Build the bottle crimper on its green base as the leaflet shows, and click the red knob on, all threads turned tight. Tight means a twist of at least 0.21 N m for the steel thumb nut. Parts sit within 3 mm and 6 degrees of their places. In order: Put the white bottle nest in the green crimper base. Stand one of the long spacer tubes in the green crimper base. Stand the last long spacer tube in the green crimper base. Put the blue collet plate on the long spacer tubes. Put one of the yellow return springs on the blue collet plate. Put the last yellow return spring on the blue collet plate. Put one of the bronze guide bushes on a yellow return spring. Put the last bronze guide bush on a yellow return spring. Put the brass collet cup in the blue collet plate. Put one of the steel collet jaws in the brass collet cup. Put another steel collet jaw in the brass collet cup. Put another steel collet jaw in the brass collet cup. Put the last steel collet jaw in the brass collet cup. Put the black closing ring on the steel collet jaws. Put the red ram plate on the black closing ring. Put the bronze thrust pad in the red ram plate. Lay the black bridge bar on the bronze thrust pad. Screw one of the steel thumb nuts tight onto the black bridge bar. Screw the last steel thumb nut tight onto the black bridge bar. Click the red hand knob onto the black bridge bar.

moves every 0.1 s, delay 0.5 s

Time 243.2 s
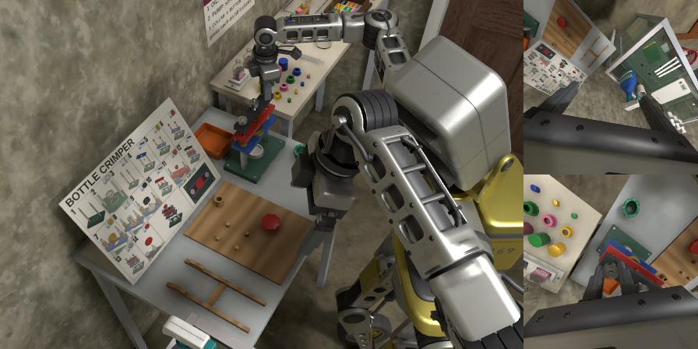C552 R505745521500600500521500402025e577686516 L517658355471596500503501400110e564627293

R500500499500554500500
R500500499500554500500
R500500499500554500500
R500500499500554500500
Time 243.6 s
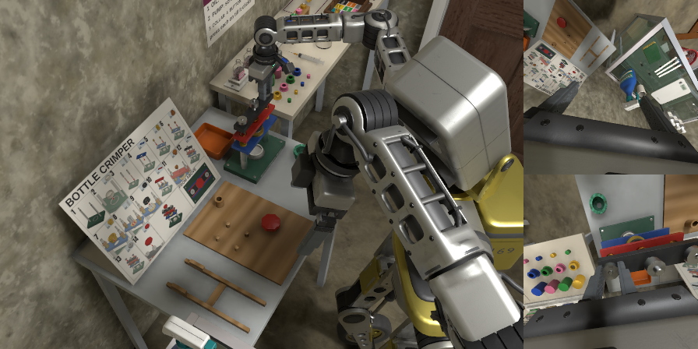C552 R505745521500600500451500413025e577686516 L517658355471596500503501400110e564627293

R500500499499554500500
R500500499499554500500
R500500499500555500500
R500500499500554500500
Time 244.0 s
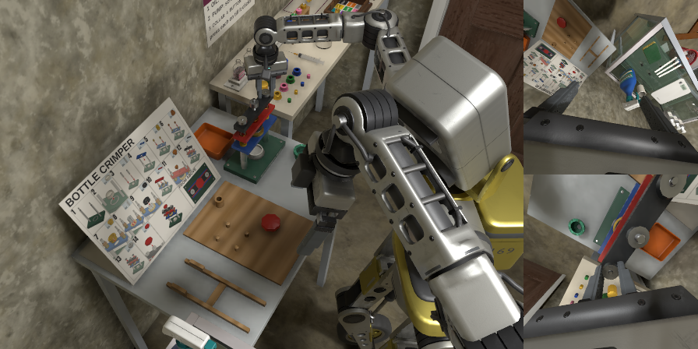C552 R506745521500600500401500486025e577686516 L517658355471596500503501400110e564627293

R500500499500552500500
R500500499500536500500
R500500499500515500500
hold
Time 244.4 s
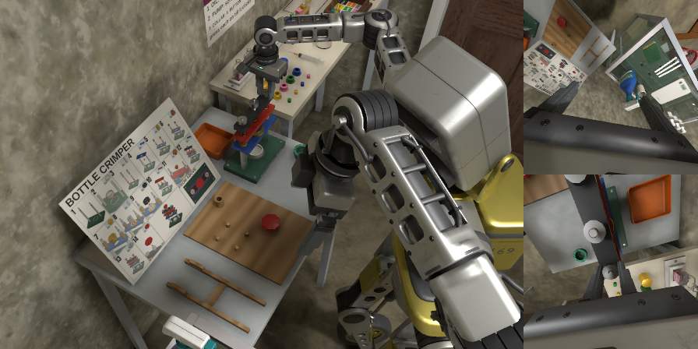C552 R506745521500600500423500563025e577686516 L517658355471596500503501400110e564627293

hold
R500500499500499500510
hold
hold
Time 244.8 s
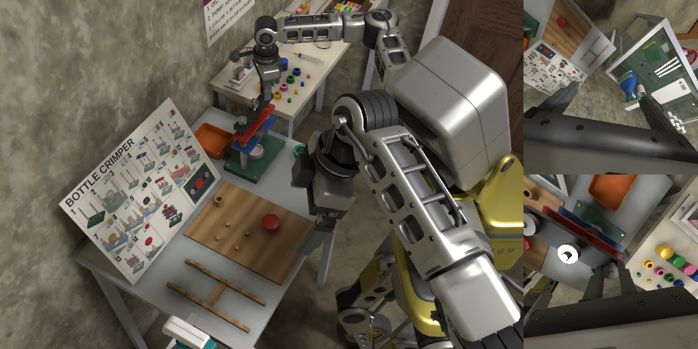C552 R506745521500600500475500597025e578686516 L517658355471596500503501400110e564627293

hold
R500500501500498500500
R500500501500482500500
R500500500500462500500
